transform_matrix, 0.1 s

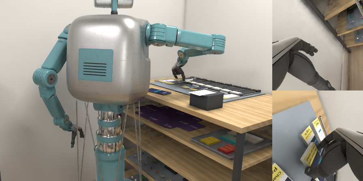R 521 -280 897, 32 -26 -91, 61 79 -1, 34, tips 15 12 124, 15 78 126, 6 44 67. L 100 270 532, 14 0 -99, -99 0 -14, 96, tips 15 12 123, 21 -106 124, 4 -106 125. Base. Camera -1183 -568 1200, 92 32 -22, 33 -94 1
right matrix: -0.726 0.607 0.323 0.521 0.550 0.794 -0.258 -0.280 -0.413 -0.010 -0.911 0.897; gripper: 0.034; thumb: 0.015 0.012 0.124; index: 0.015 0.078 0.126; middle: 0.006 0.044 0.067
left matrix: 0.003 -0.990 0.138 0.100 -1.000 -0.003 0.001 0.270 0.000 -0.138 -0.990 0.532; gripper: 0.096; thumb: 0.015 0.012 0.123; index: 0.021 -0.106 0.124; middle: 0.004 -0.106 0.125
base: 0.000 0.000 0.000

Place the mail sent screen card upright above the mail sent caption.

right matrix: -0.737 0.607 0.297 0.566 0.549 0.794 -0.259 -0.297 -0.393 -0.028 -0.919 0.908; gripper: 0.019; thumb: 0.016 0.024 0.123; index: 0.016 0.067 0.124; middle: 0.006 0.044 0.064
left matrix: 0.003 -0.991 0.137 0.100 -1.000 -0.003 0.001 0.270 0.000 -0.137 -0.991 0.532
